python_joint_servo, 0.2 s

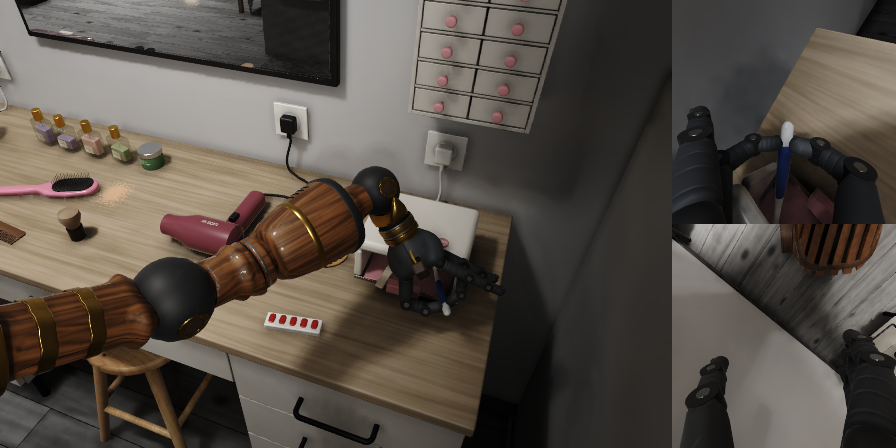R joints -13 0 126 0 -114 -90, 348 -237 726, 0 0 -100, 0 100 0, 126, tips 0 -75 145, 23 74 147, 0 74 147, -23 74 147. L joints 54 21 36 51 -83 -40, 763 345 842, 34 -55 -77, -83 21 -51, 6, tips 0 14 129, 23 -87 141, 0 -9 131, -23 -87 141. Torso joints 696. Camera 380 -65 1492, 30 69 -66, 91 -41 0
right.servo_j([-0.221, -0.002, 2.203, -0.002, -1.981, -1.572])
right.gripper.move(0.126)
right.move_thumb(0.000, -0.075, 0.145)
right.move_index(0.023, 0.074, 0.147)
right.move_middle(0.000, 0.074, 0.147)
right.move_ring(-0.023, 0.074, 0.147)
left.servo_j([0.945, 0.370, 0.635, 0.890, -1.440, -0.707])
left.gripper.move(0.006)
left.move_thumb(0.000, 0.014, 0.129)
left.move_index(0.023, -0.087, 0.141)
left.move_middle(0.000, -0.009, 0.131)
left.move_ring(-0.023, -0.087, 0.141)
torso.move(0.696)

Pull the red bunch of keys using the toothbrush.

right.servo_j([-0.221, 0.000, 2.202, 0.000, -1.982, -1.571])
left.servo_j([0.956, 0.363, 0.614, 0.904, -1.483, -0.767])
left.gripper.move(0.000)
left.move_thumb(0.000, -0.001, 0.117)
left.move_index(0.023, -0.089, 0.140)
left.move_middle(0.000, 0.012, 0.118)
left.move_ring(-0.023, -0.089, 0.140)
